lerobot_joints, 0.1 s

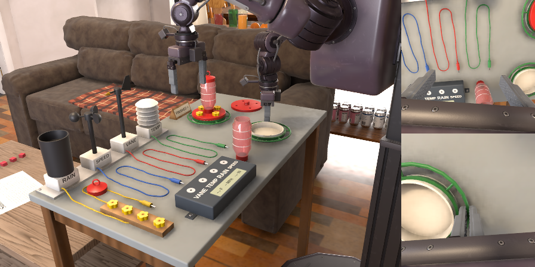R joints 88 34 -115 106 -65 -9 127, 409 -133 25, 0 0 -100, 54 -84 0, 5. L joints 124 41 -122 107 -74 22 152, 472 199 233, 0 0 -100, 0 -100 0, 110. Torso joints 711. Base. Camera -325 987 577, 63 -66 -41, -73 -68 -4
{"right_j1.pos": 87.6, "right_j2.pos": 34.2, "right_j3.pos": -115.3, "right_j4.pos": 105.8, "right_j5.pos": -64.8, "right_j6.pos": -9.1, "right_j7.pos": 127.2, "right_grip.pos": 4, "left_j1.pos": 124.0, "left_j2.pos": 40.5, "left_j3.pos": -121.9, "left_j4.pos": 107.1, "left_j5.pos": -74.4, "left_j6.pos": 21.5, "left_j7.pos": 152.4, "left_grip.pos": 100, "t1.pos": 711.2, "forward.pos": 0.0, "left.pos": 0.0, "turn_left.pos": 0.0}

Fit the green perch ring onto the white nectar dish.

{"right_j1.pos": 87.6, "right_j2.pos": 34.2, "right_j3.pos": -115.3, "right_j4.pos": 105.8, "right_j5.pos": -64.8, "right_j6.pos": -9.1, "right_j7.pos": 127.3, "right_grip.pos": 18, "left_j1.pos": 124.0, "left_j2.pos": 40.5, "left_j3.pos": -122.0, "left_j4.pos": 107.1, "left_j5.pos": -74.4, "left_j6.pos": 21.5, "left_j7.pos": 152.4, "left_grip.pos": 100, "t1.pos": 711.2, "forward.pos": 0.0, "left.pos": 0.0, "turn_left.pos": 0.0}
